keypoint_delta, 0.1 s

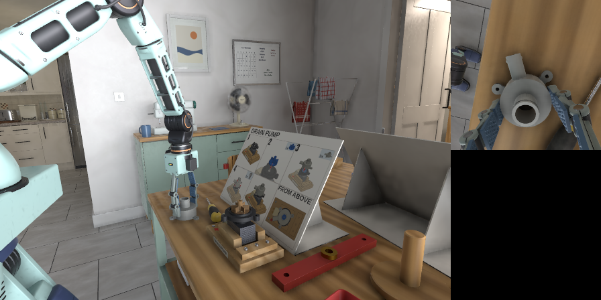R -147 339 772, 0 100 -1, 56 1 83, 69. Base. Camera 374, -1 20 98, 100 4 0

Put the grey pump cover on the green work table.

R501504499485500479515500521 B500500500
